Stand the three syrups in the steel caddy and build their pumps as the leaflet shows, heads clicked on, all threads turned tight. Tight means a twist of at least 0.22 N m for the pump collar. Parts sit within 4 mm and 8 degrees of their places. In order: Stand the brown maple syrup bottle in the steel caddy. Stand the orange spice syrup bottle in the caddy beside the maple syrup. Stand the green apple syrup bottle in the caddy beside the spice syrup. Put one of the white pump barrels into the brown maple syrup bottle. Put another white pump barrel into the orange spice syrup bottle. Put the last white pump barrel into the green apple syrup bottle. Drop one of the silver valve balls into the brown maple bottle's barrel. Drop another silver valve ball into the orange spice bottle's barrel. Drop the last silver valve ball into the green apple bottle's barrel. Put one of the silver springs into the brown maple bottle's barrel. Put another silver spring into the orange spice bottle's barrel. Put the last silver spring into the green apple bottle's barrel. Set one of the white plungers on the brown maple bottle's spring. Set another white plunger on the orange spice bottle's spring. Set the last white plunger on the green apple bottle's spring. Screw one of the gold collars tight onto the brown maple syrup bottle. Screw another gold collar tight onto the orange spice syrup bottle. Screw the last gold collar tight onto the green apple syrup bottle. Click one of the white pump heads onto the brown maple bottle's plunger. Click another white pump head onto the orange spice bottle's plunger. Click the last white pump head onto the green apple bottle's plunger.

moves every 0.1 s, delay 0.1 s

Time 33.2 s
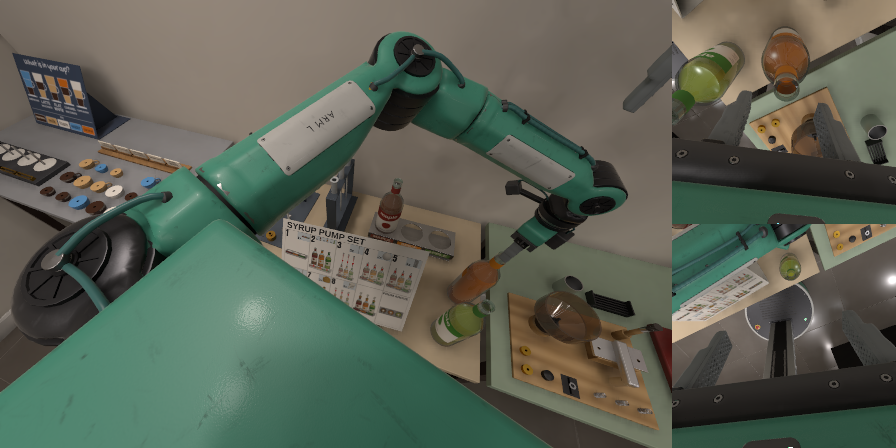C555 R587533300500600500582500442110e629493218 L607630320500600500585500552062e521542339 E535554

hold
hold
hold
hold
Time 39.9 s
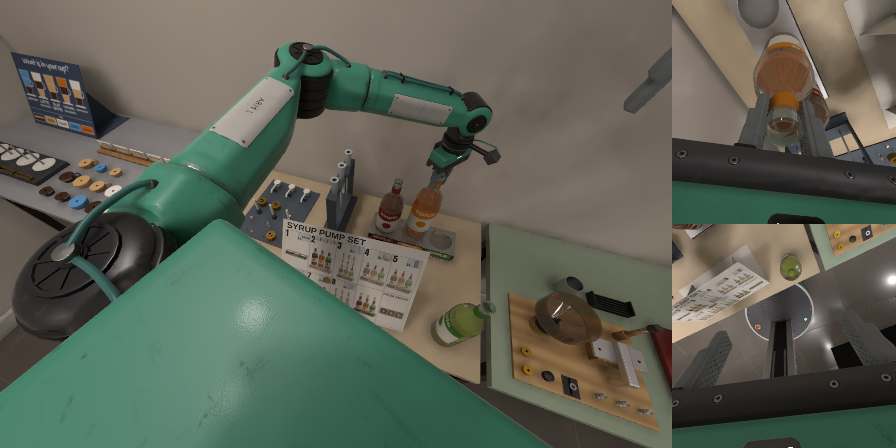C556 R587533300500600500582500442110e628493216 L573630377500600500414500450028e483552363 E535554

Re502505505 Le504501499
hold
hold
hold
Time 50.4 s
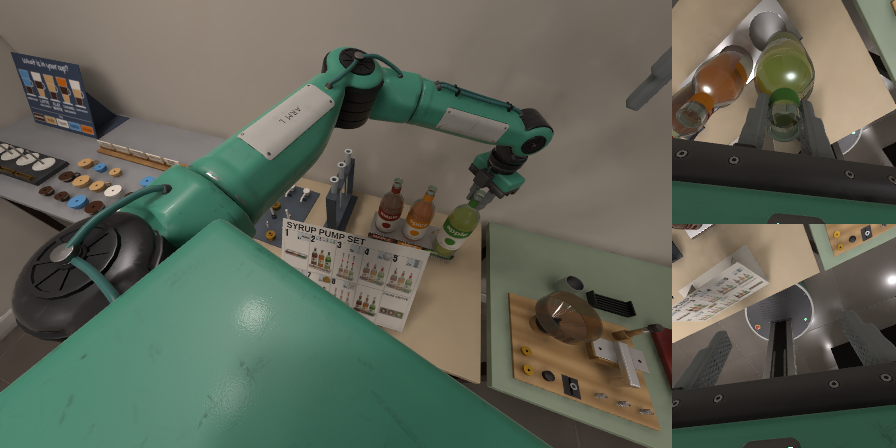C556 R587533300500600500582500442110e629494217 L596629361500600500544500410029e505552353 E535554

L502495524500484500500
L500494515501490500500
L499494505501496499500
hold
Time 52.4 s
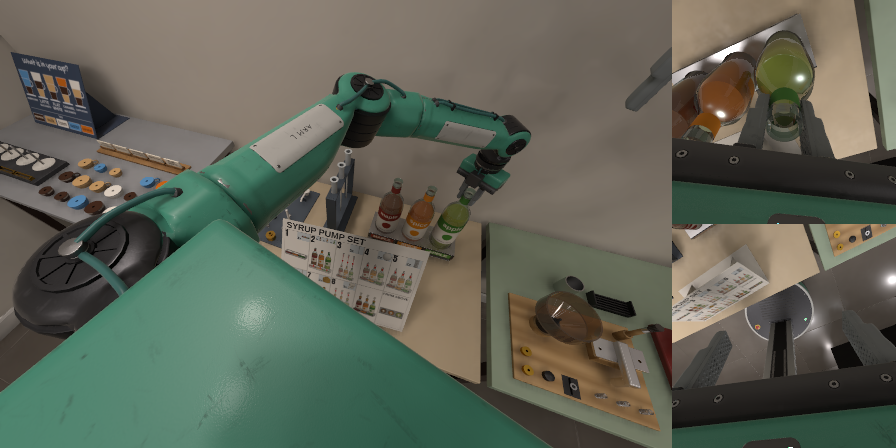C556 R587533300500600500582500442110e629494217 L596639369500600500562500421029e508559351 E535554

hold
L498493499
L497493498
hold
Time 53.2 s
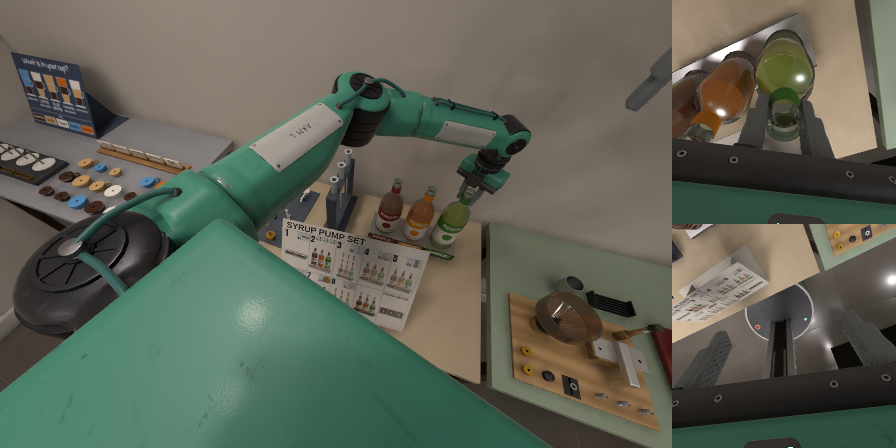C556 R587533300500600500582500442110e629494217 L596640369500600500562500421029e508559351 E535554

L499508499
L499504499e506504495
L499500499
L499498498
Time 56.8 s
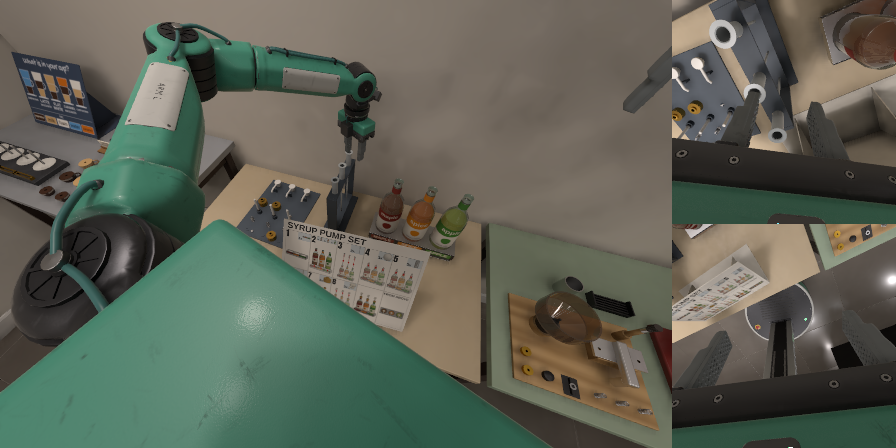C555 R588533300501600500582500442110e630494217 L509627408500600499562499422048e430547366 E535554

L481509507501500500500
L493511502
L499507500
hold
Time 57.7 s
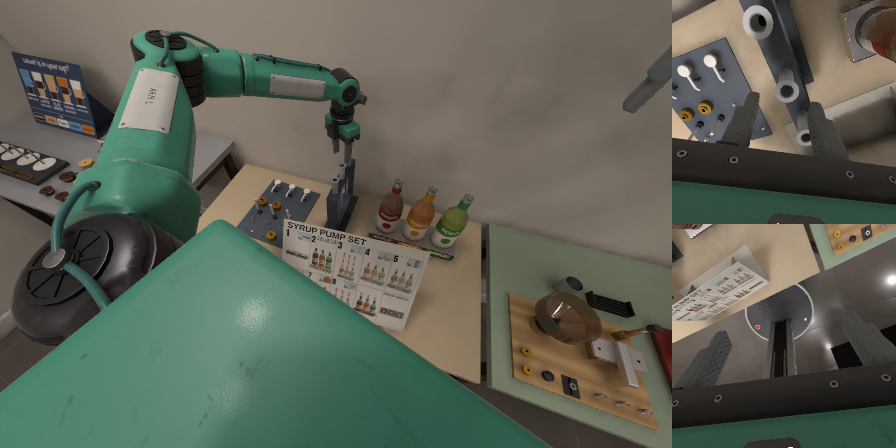C555 R587533300501600500582500442110e630494217 L504631410500600500562500422048e427548366 E535554

L502499498
hold
hold
hold
L500504498500500500496
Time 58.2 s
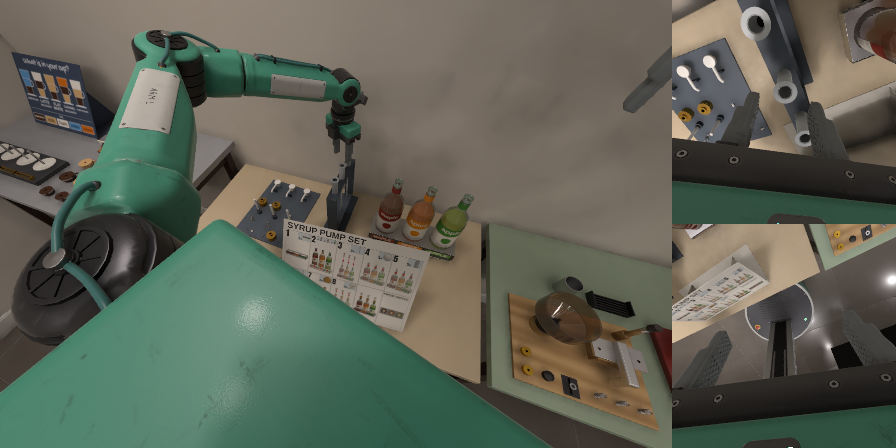C555 R587533300501600500582500442110e630494217 L504631410500600500562500422048e427548366 E535554

L501510497
L501516497
L500519498
L500515499
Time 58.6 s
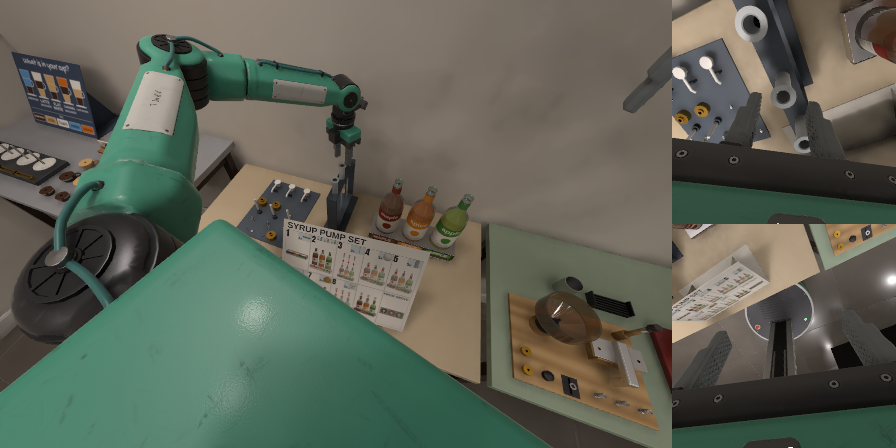C555 R588533300501600500582500442110e630494218 L505637410500600500562500422044e428552366 E535554

L500510499
L500504499
hold
hold
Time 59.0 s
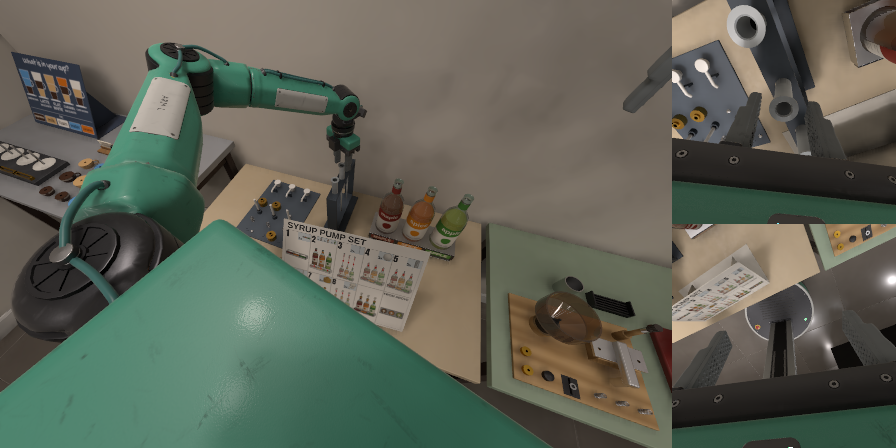C555 R587533300501600500582500442110e630494217 L505641410500600500562500422044e429553366 E535554

L500499498500500500460
L500499498500500500460
L500499498500500500460
L500498499
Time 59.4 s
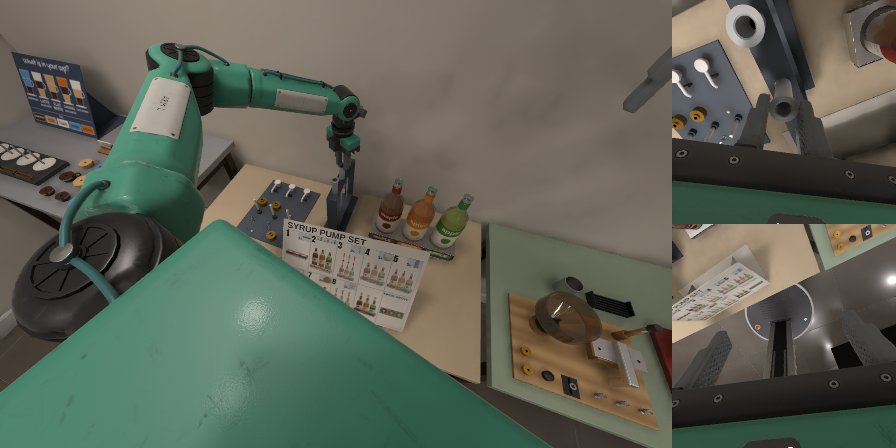C555 R587533300501600500582500442110e630494217 L505641410500600500562500422027e429553366 E535554

L500497499
L500492499e502495500
L500484498e502490500
L500469499
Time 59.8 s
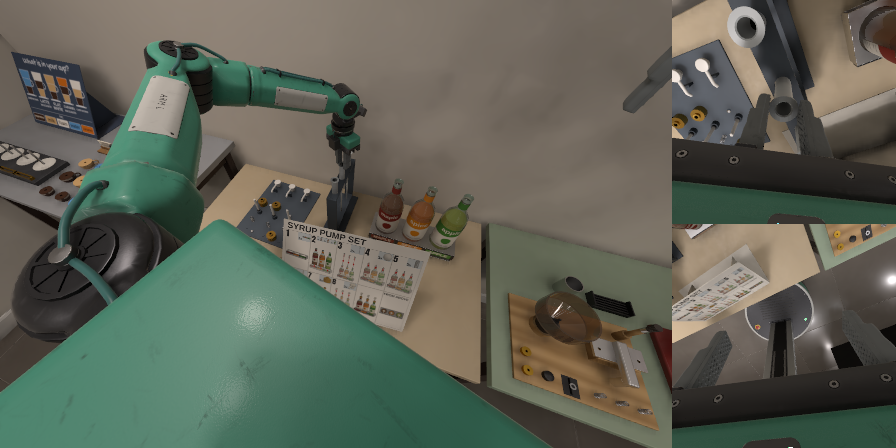C555 R587533300501600500582499442110e630494217 L505638410500600500562500422027e428551366 E535554

L499456498
L500446498
L500440499e498478497
L500437499e499475496
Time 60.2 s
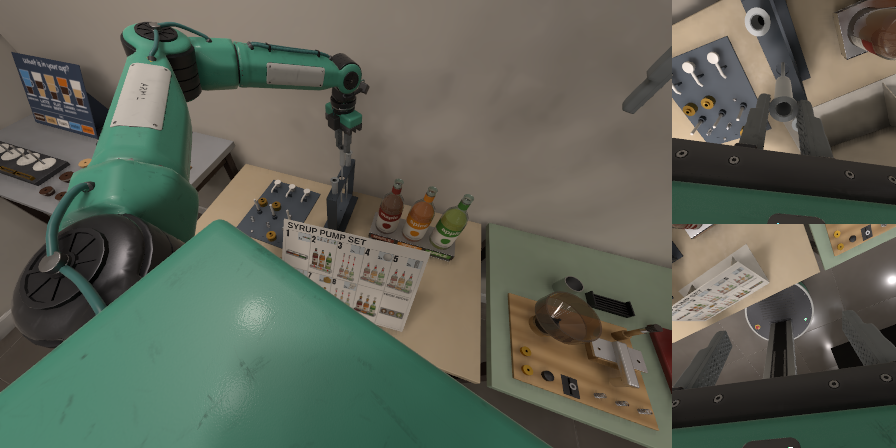C555 R587533300501600500582499442110e630494217 L505616410500600500562500422027e425543365 E535554

L500438498
L500438498
L500437499e505479497
L500439499e507477496
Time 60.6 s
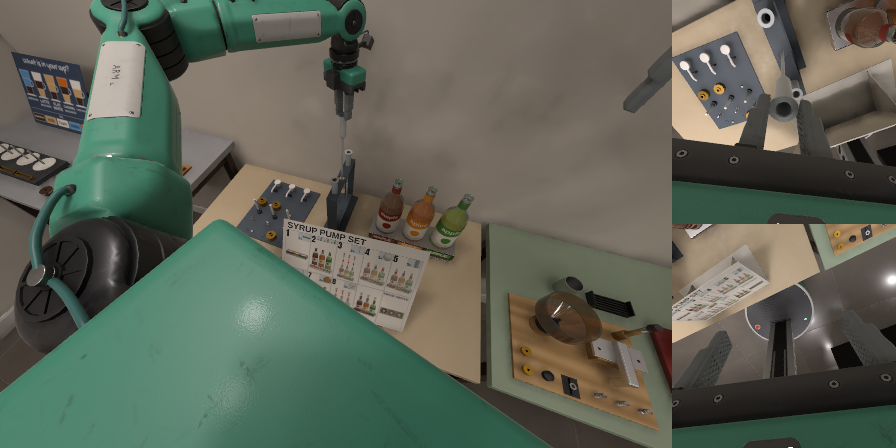C555 R588533300501600500582500442110e630494217 L504589410501600500562500422027e424533363 E535554

L501441498e510478497
L506452495e512482498
L513465491e516485500
L527477484e524487502
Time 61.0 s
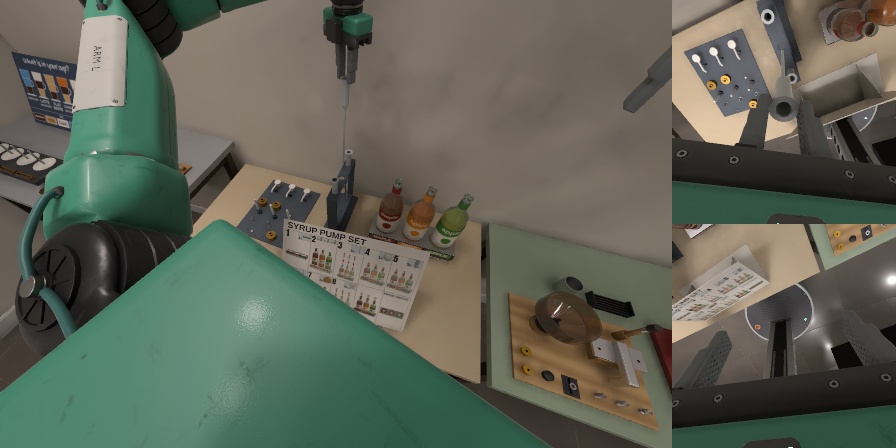C555 R588533300501600500582499442110e630494218 L507568408501600500562499422027e428525361 E535554

L541486477e532489503
L550490472e539490503
L553489470e543489502
L552489470e544490500
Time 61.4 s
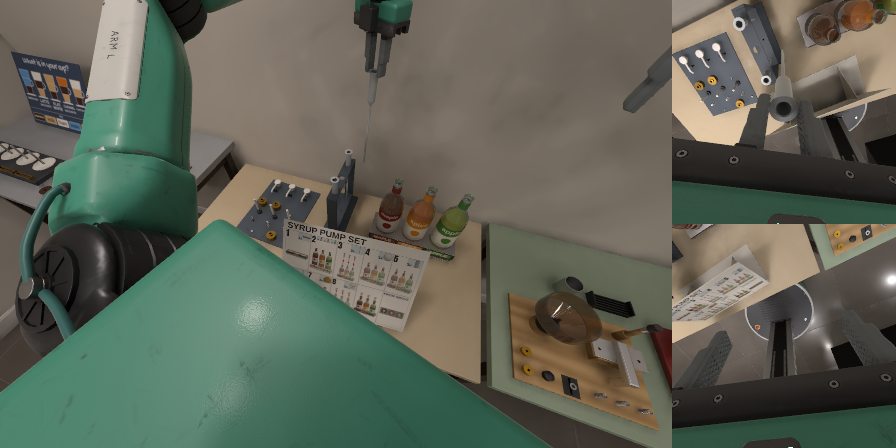C555 R588533300500600500582499442110e630494217 L528563398500600500562500422027e442519362 E535554

L550490471e544491498
L541495476e539494498
L531500482
L517506490
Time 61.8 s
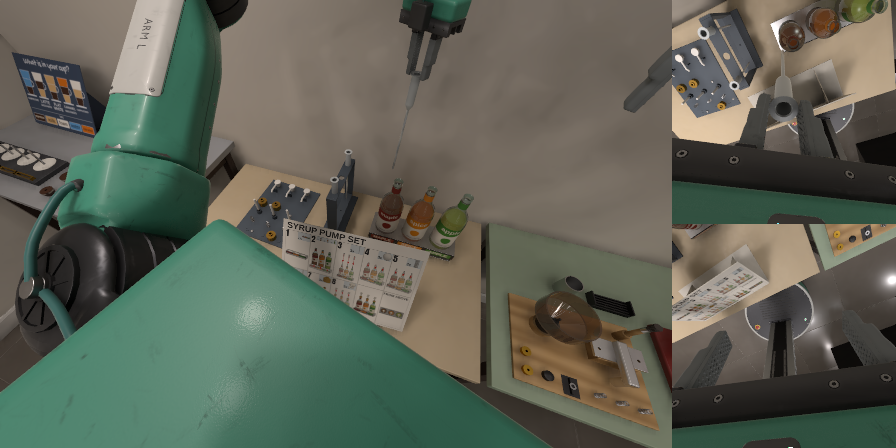C555 R587533300500600500582500442110e629494218 L546561388500600500562500422027e457516361 E535554

L506510495500499500500
L501508498
hold
hold
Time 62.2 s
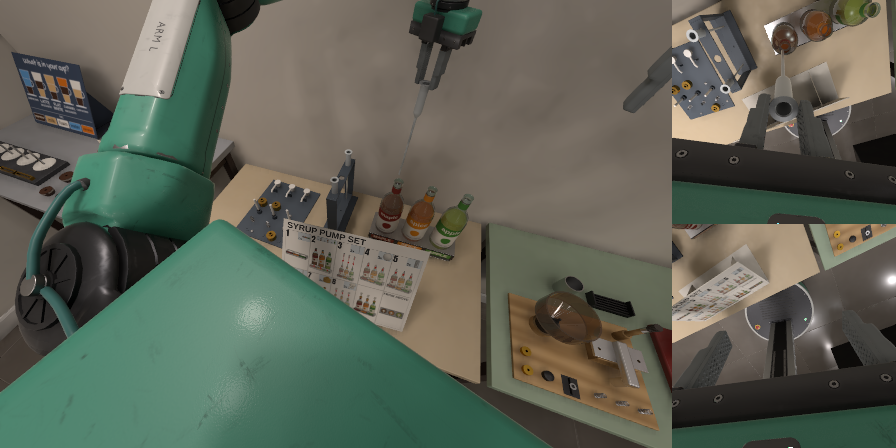C555 R587533300500600500582500442110e629494217 L548564387500600500563500422027e459518361 E535554

hold
hold
hold
L498499499
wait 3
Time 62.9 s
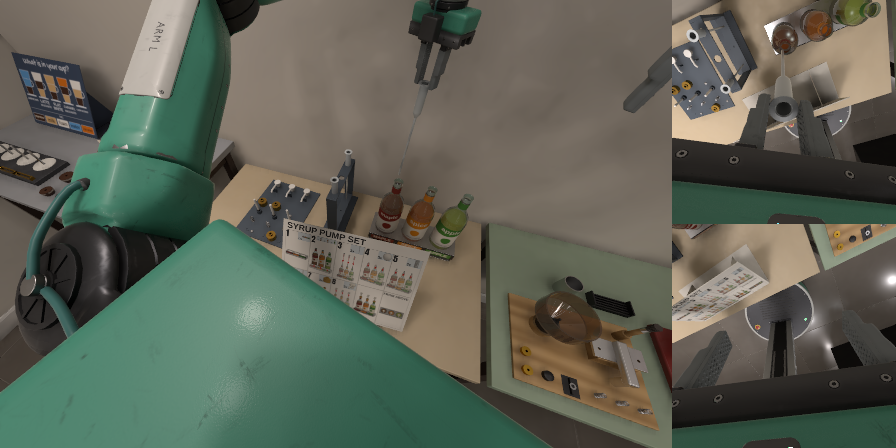C555 R587533300500600500582500442110e629494217 L548564387500600500563500422027e459518361 E535554

L501505497
L502512496
L501524497
L500534499e501514505
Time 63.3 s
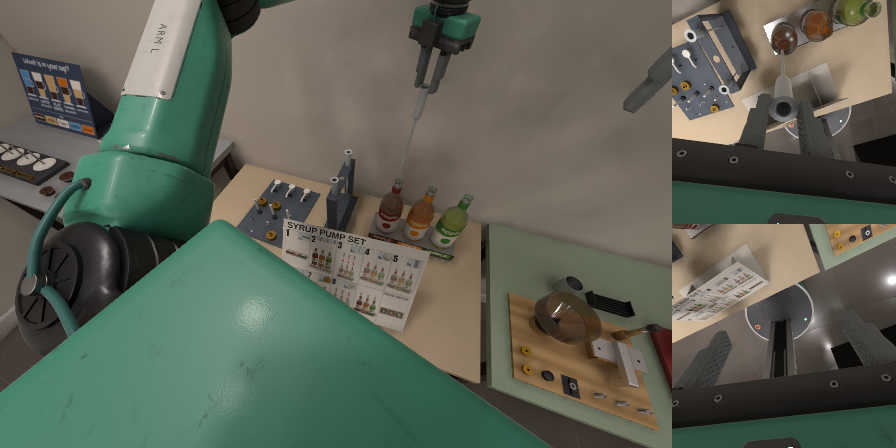C555 R587533300500600500582500442110e629494218 L549568386500600500563500422027e459520362 E535554

L499544500e500518506
L498550499e500522507
L498553499e501524507
L499553500e503526507
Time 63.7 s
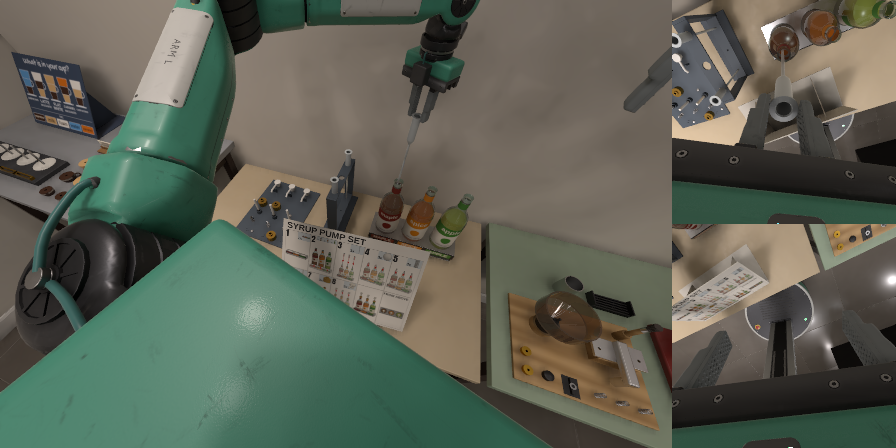C555 R587533300500600500582500442110e629494217 L549588386500600500563500422027e458528365 E535554

L499549499e504524506
L499544499e504520504
L499536499500500499500
L499530499
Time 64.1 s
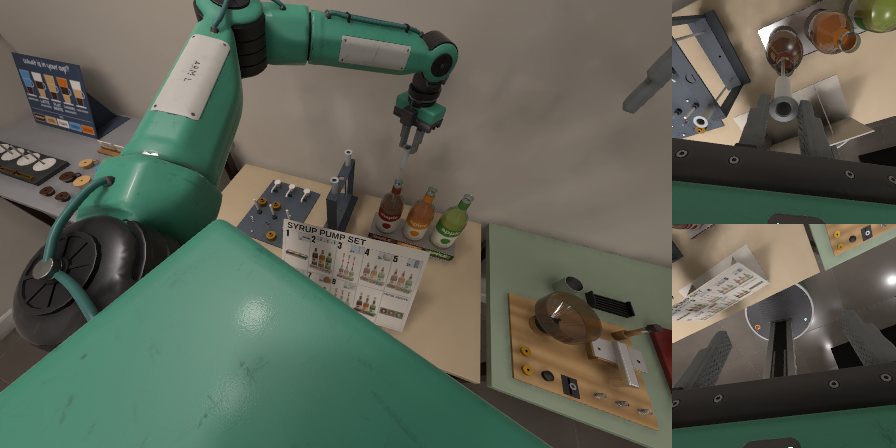C555 R587533300500600500582500442110e629494217 L548610387500600500563500422027e459538367 E535554

L499526499
L499526499
L499522499
L499516499e505506500
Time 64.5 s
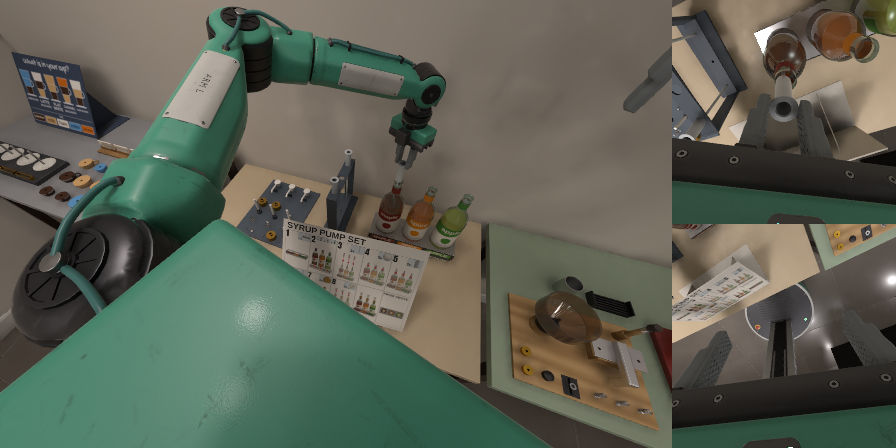C555 R587533300500600500582500442110e629494217 L548622387500600500563500422027e460544368 E535554

L499508499
hold
hold
hold
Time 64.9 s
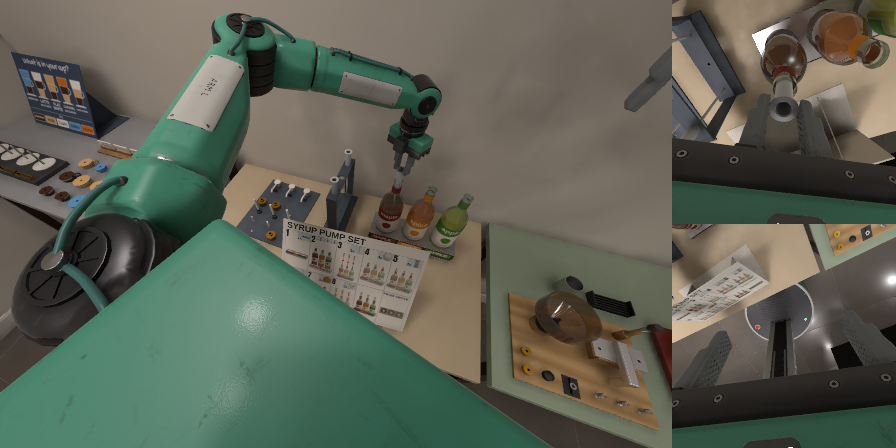C555 R587533300500600500582500442110e629494217 L548625387501600500563499422027e460544368 E535554

L499503499
L500508499
L500510499
L499510499
L499511499
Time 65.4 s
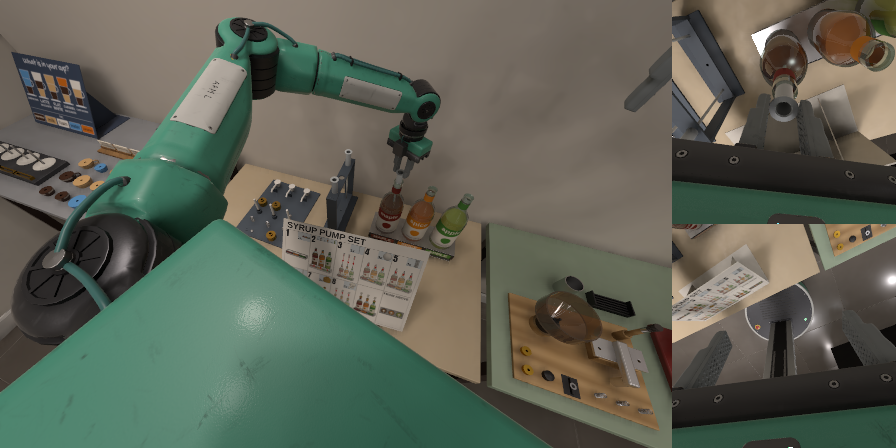C555 R587533300500600500582500442110e629494217 L548629386500600500563500422027e461546368 E535554

L499511499
L499511499
L499511499
L499507499
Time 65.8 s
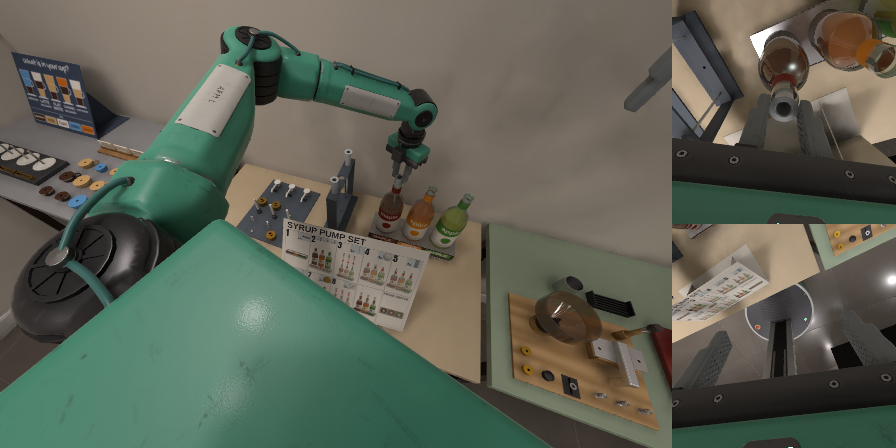C555 R587533300500600500582500442110e629494218 L548634386500600500563500422027e462549368 E535554

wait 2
L499500499
L499501499
L499501499
hold
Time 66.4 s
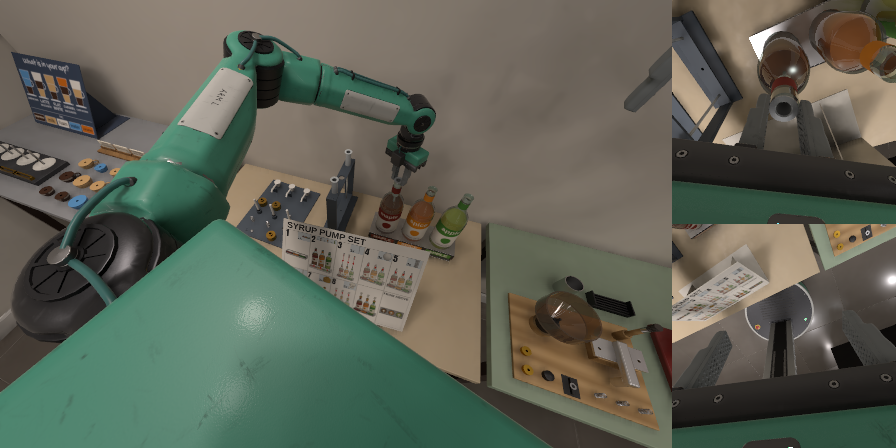C555 R587533300500600500582500442110e629494218 L548636386501600500563500422027e462550369 E535554

hold
L499501499500500500517
hold
hold
hold
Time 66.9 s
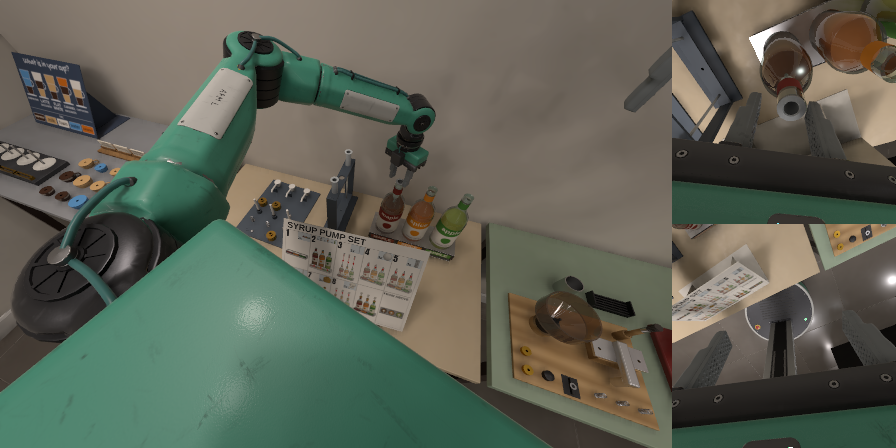C555 R587533300501600500582500442110e630494218 L548636387501600500563499422044e462550368 E535554

L500498498
L500493498
L496486499
L489481500e492488500
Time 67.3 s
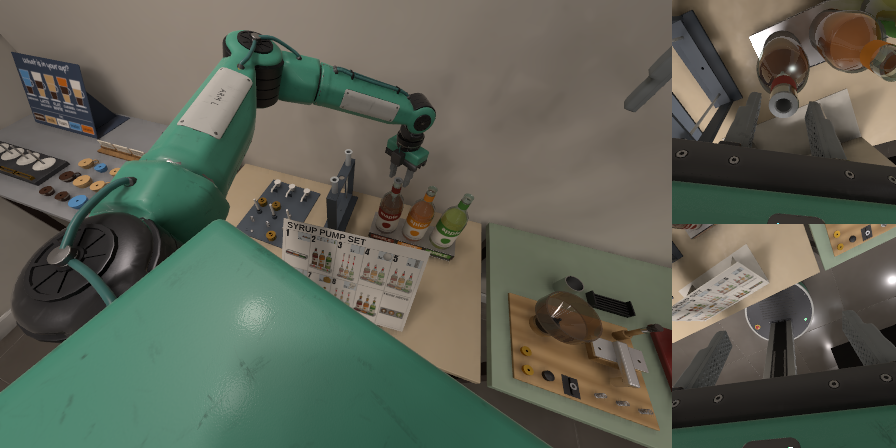C555 R587533300500600500582500442110e629494217 L548634386500600500563500422044e461548368 E535554

L477484501
L463493503
L451501505
L446502507e456501498
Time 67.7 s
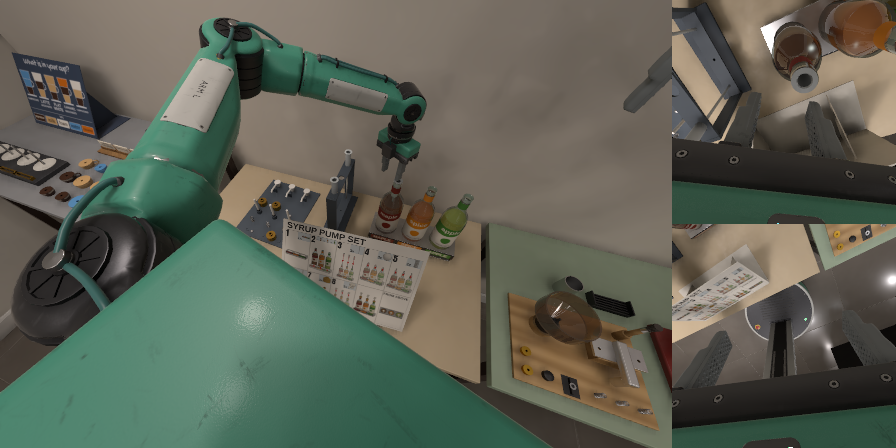C555 R587533300500600500582500442110e629494218 L536630388501600500563500422044e446546369 E535554

L445502506e455499495
L444502505500500501500e452500492
L448502505e457504491
L455502504e465504491
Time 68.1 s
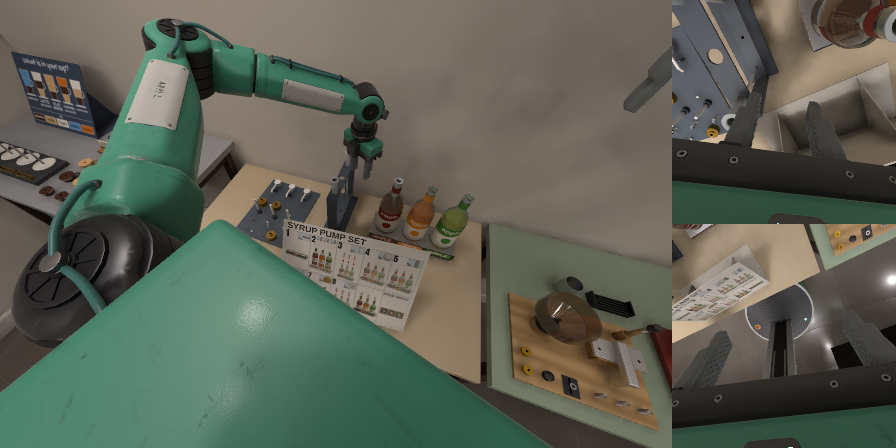C555 R587533300500600500582500442110e630494217 L512631390500600500563500422044e425546365 E535554

L465502503e474502492
L478501501
L489500500
L496498499
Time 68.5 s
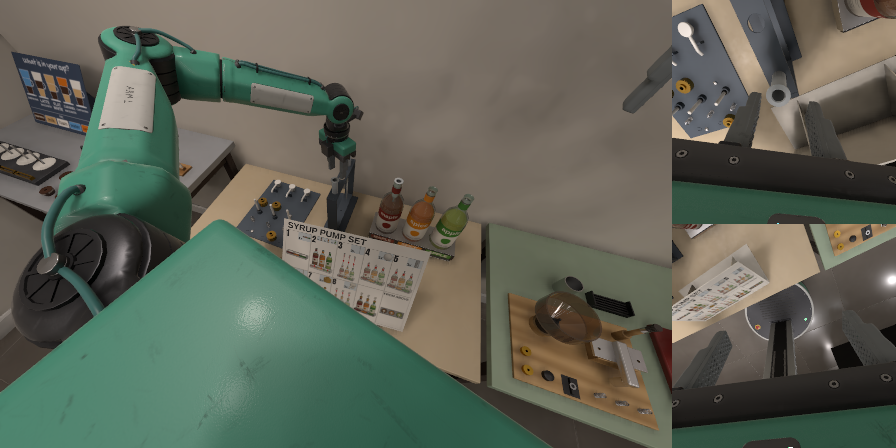C555 R588533300501600500582500442110e630494218 L499632392500600500563500422044e416546362 E535554

L499498499
hold
hold
L500504499
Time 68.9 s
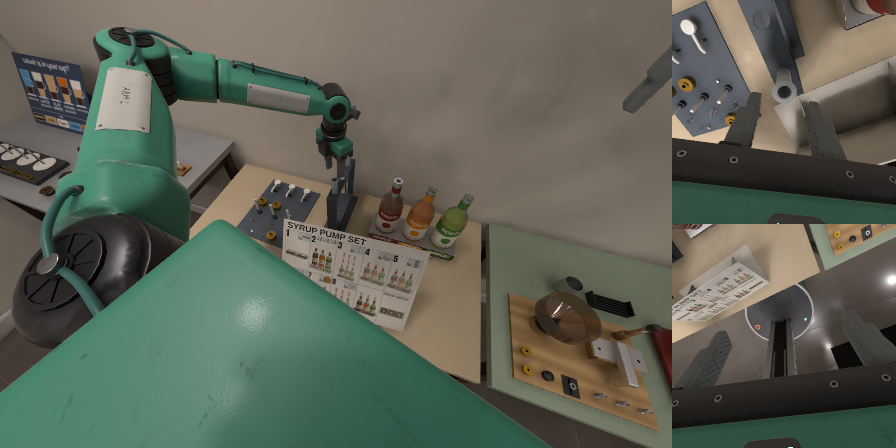C555 R588533300501600500582500442110e630494218 L498632392500600500563500422044e416546362 E535554

L500509499
L500514499
L500518498
L500515498
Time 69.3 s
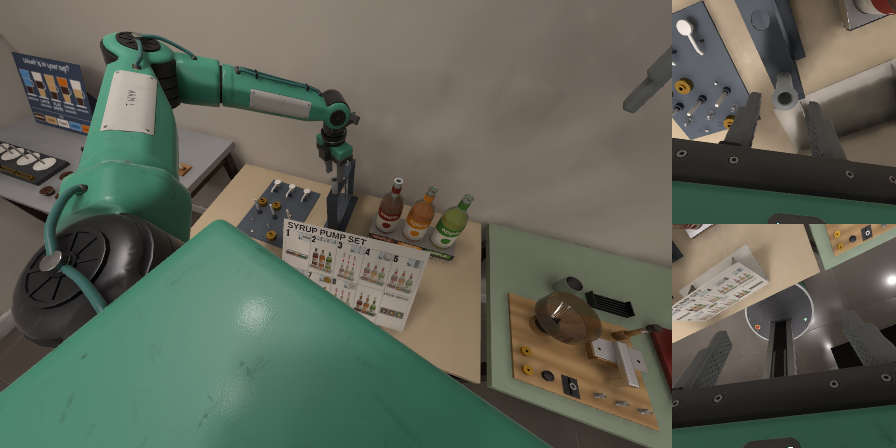C555 R588533300501600500582500442110e630494218 L498638392500600500563500422044e417549363 E535554

L500510499
L500504499
hold
hold
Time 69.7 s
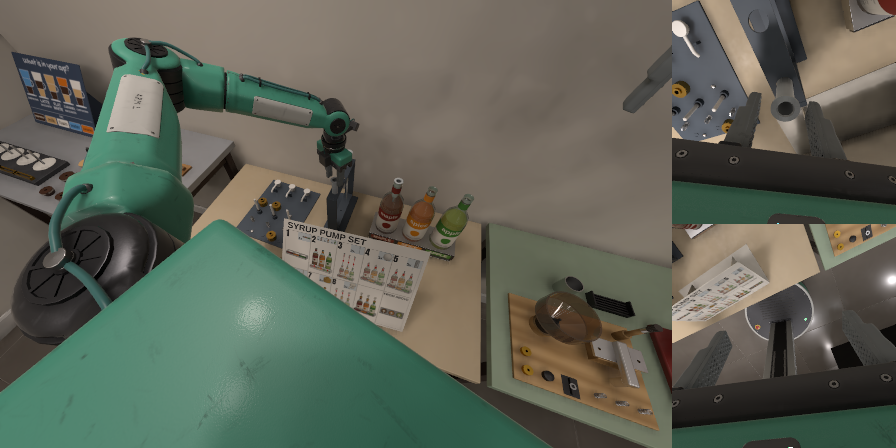C555 R588533300501600500582500442110e630494218 L498641392500600500563500422044e418550363 E535554

hold
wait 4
L500498499500500500460
L501498499500500500460
L501499498500500500463
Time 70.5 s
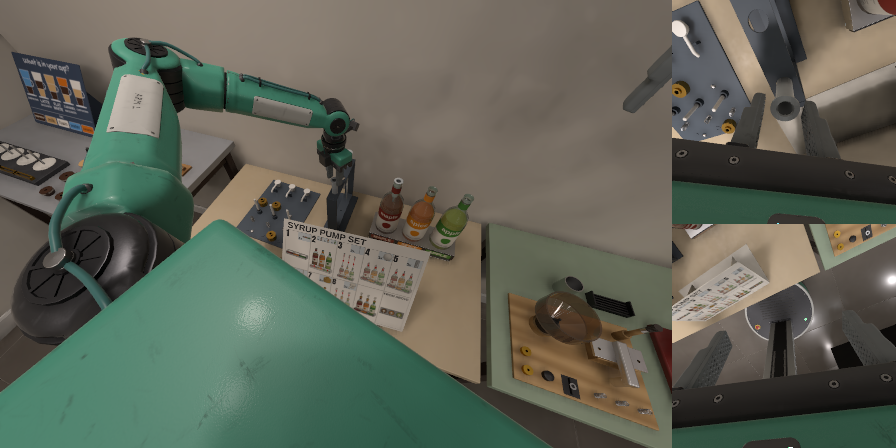C555 R588533300501600500582500442110e630494218 L498641392500600500563500422028e418550363 E535554

L500499498
L500495498
L500489499
L500477499e497489498
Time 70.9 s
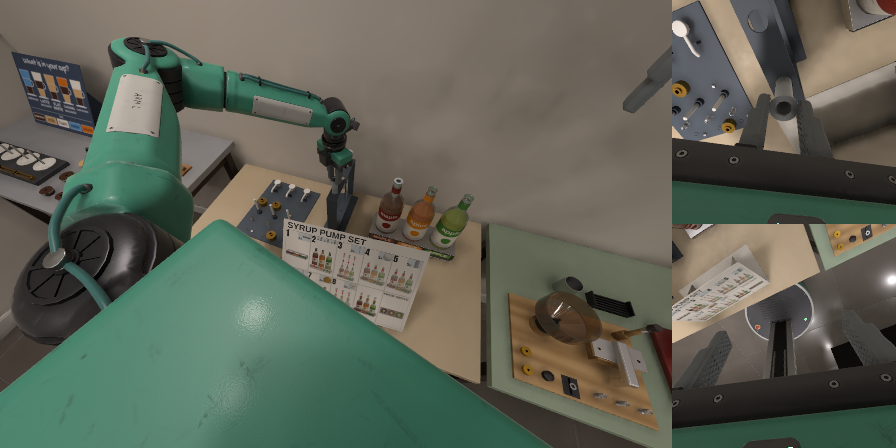C555 R588533300501600500582500442110e630494218 L498639392500600500563500422027e417550363 E535554

L500462499
L500450498
L500442498
L499438499e495479495
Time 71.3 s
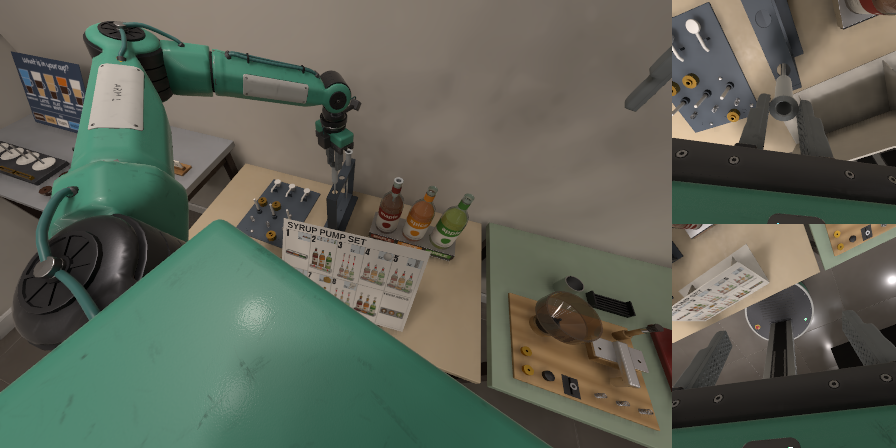C555 R588533300501600500582500442110e630494218 L498619392500600500563500422027e413543361 E535554

L500437499e497477495
L500439498e500480496
L500438498e501481496
L500438498e503481497
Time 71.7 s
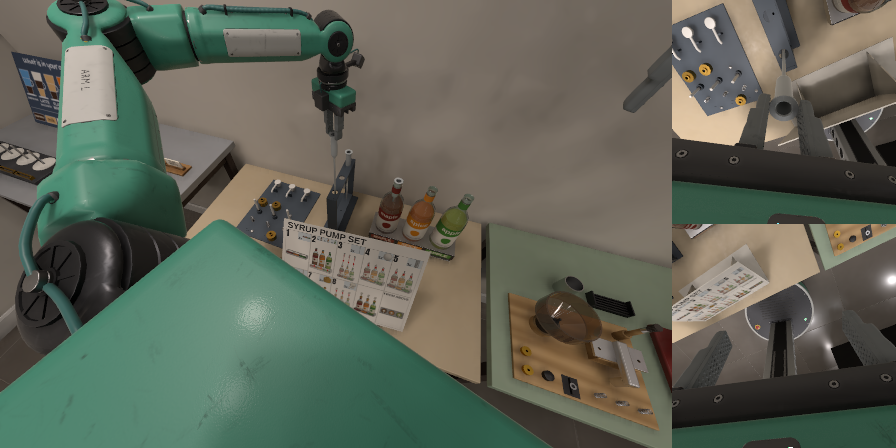C555 R588533300501600500582500442110e630494218 L498592392500600500563499422027e411534358 E535554

L500440498e506482498
L504447498e510481499
L510460497501500500500e513483500
L522472495
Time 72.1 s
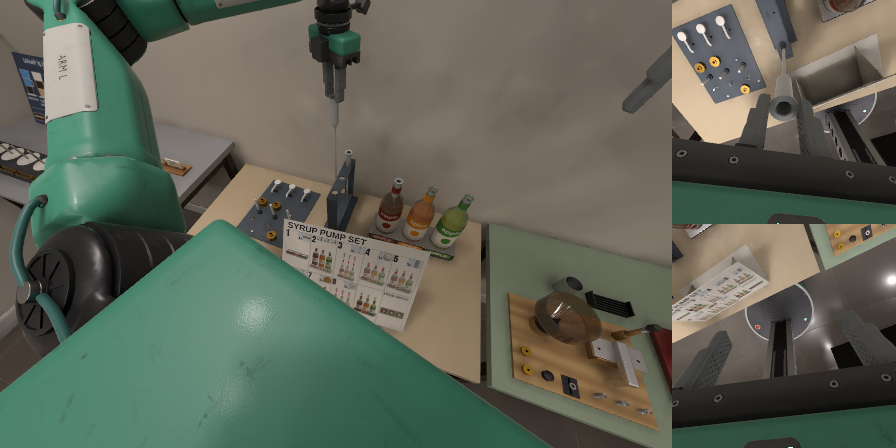C555 R588533300501600500582499442110e630494218 L500570392500600500563500422027e414526357 E535554

L538485491
L551492489
L557494488e552487509
L560493486500500500500e556486506
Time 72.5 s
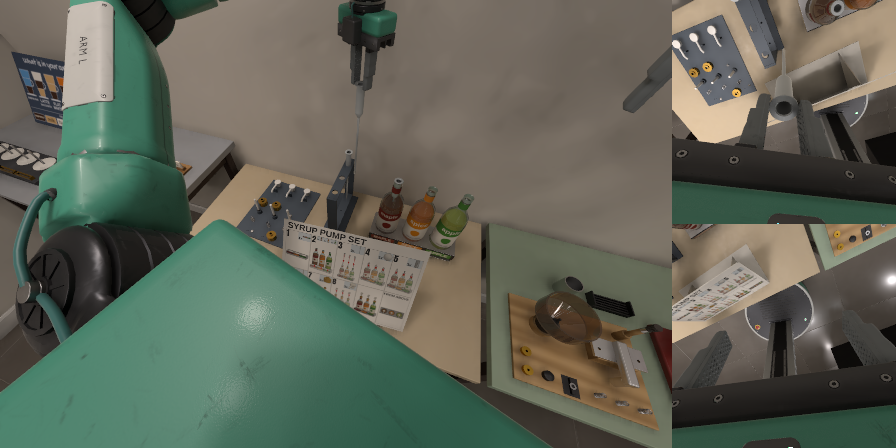C555 R588533300501600500582499442110e630494218 L520565388500600500563500422027e432520360 E535554

L560493486e557488503
L559493486500499499500e558491500
L558493487e558493497
L558493488
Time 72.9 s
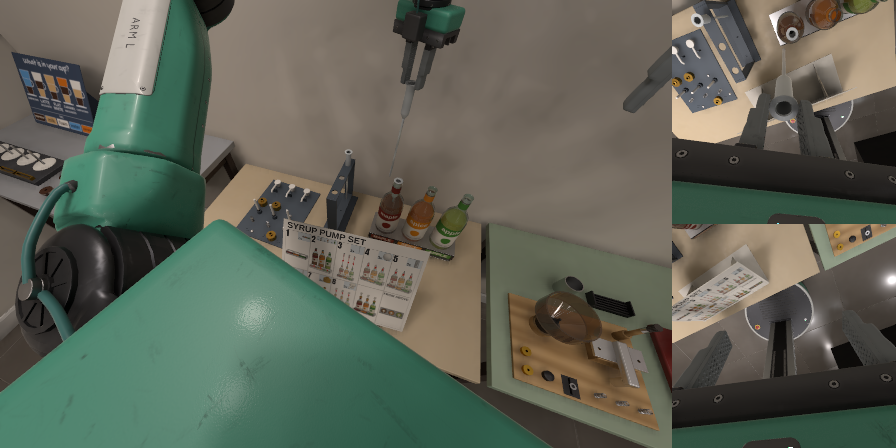C555 R587533300501600500582500442110e629494218 L546562383500600499564500423027e457515360 E535554

L558493488
L553496488
L542500490e545502489
L527505494
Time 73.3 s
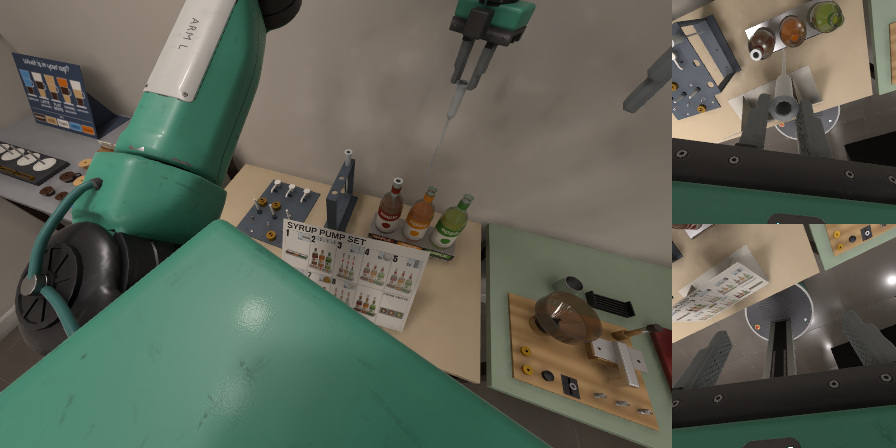C555 R587533300500600500582500442110e629494218 L569561379500600499564500423027e479515356 E535554

L512510497
L502510499
hold
L498500500500499500500
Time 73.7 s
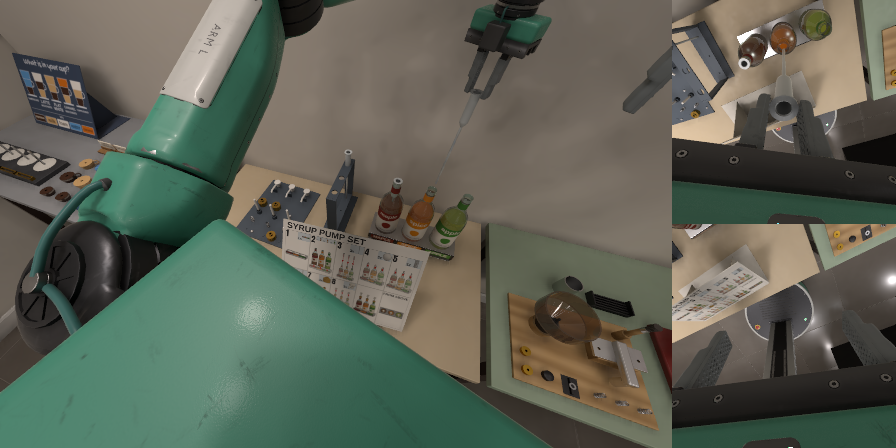C555 R587533300500600500582500442110e629494217 L573565378500600500564500423027e483517356 E535554

hold
hold
hold
hold
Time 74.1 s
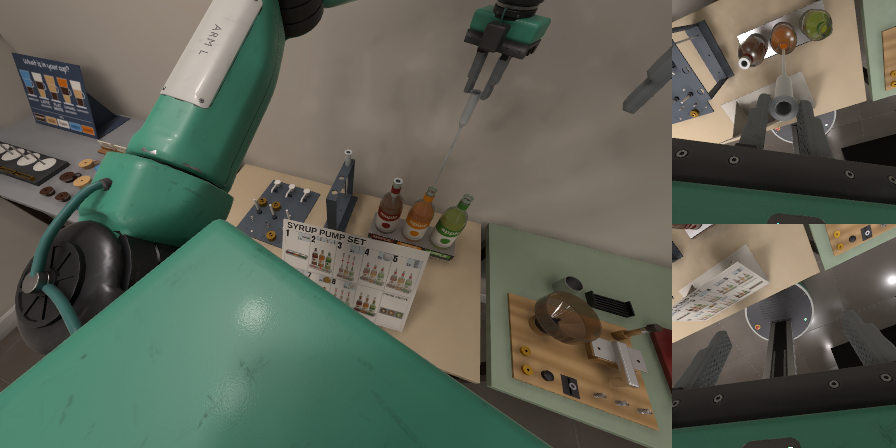C555 R587533300500600500582500442110e629494218 L573565378500600500564500424027e483517356 E535554

L497499499
hold
L498499499
hold
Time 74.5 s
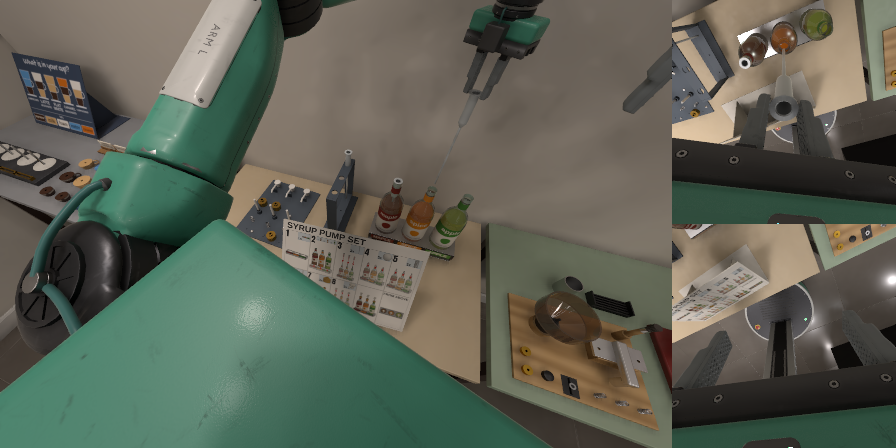C555 R587533300500600500582500442110e629494218 L573565378500600500564500424027e482517356 E535554

hold
L498505499
L498513498
L498524499
L499534499e501515505
